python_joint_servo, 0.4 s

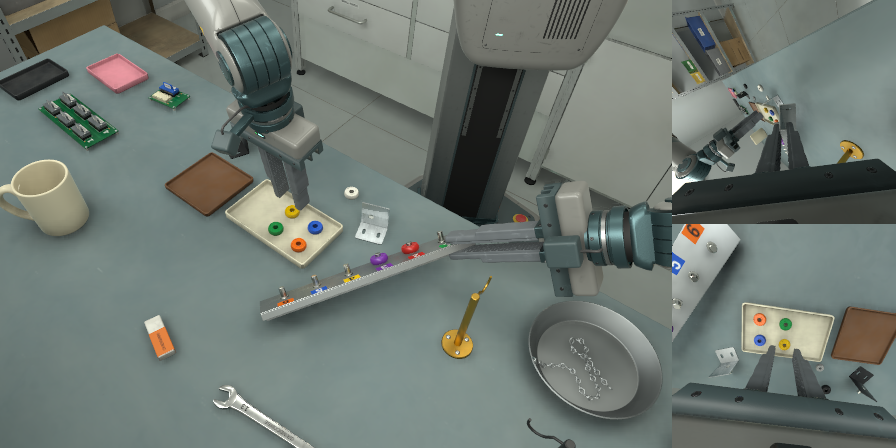R joints -41 121 31 113 114 -70 -111, 490 -406 49, -11 8 -99, -55 -83 0, 32. L joints 77 18 -76 84 121 -58 13, 593 -158 83, -26 -82 -51, 50 34 -80, 11. Torso joints 610. Camera 1026 -280 617, -65 -7 -76, -10 99 0
right.servo_j([-0.718, 2.117, 0.536, 1.974, 1.998, -1.229, -1.933])
right.gripper.move(0.032)
left.servo_j([1.337, 0.307, -1.319, 1.460, 2.115, -1.012, 0.235])
left.gripper.move(0.011)
torso.move(0.610)

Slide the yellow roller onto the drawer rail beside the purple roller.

right.servo_j([-0.731, 2.121, 0.531, 1.977, 1.988, -1.217, -1.926])
left.servo_j([1.337, 0.308, -1.319, 1.461, 2.115, -1.010, 0.237])
left.gripper.move(0.000)
